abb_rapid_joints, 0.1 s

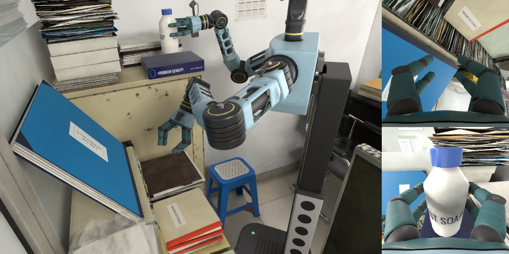R joints 52 6 -23 119 -147 72 -78, 544 17 810, 74 67 -7, 67 -74 0, 68, tips 19 -40 130, 19 44 131, -19 43 131, -19 -41 131. L joints 68 80 -78 140 -133 109 -127, 380 381 488, 27 58 -77, -96 12 -24, 42, tips 18 29 131, 19 -29 131, -19 -29 131, -19 29 131. Torso joints 946. Camera -12 991 980, 39 -77 -50, -91 -42 -6
T_ROB_R: MoveAbsJ [52.1,6.3,-23.3,118.5,-147.4,71.5,-78.3], vmax, fine, tool0;
T_ROB_R: g_MoveTo 67.9;
T_ROB_R: Set_thumb [18.5,-40.2,130.5];
T_ROB_R: Set_index [18.6,43.9,131.0];
T_ROB_R: Set_middle [-18.6,43.2,131.0];
T_ROB_R: Set_ring [-18.6,-40.9,131.1];
T_ROB_L: MoveAbsJ [68.3,80.3,-78.2,140.3,-133.1,108.6,-126.8], vmax, fine, tool0;
T_ROB_L: g_MoveTo 42.2;
T_ROB_L: Set_thumb [18.2,29.4,130.6];
T_ROB_L: Set_index [18.6,-29.0,130.7];
T_ROB_L: Set_middle [-18.6,-29.2,131.3];
T_ROB_L: Set_ring [-18.6,29.0,130.7];
Set_torso [946.0];

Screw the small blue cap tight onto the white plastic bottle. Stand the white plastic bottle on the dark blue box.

T_ROB_R: MoveAbsJ [49.9,7.7,-21.6,118.9,-147.2,70.6,-79.9], vmax, fine, tool0;
T_ROB_R: g_MoveTo 53.0;
T_ROB_R: Set_thumb [18.6,-13.4,125.5];
T_ROB_R: Set_index [18.6,0.1,120.0];
T_ROB_R: Set_middle [-18.6,-0.7,119.0];
T_ROB_R: Set_ring [-18.6,-0.2,120.1];
T_ROB_L: MoveAbsJ [68.2,80.5,-78.3,140.4,-133.1,108.5,-126.8], vmax, fine, tool0;
T_ROB_L: g_MoveTo 42.3;
T_ROB_L: Set_thumb [18.2,29.2,130.6];
T_ROB_L: Set_index [18.6,-29.4,130.6];
T_ROB_L: Set_middle [-18.6,-29.4,130.8];
T_ROB_L: Set_ring [-18.6,29.4,130.6];
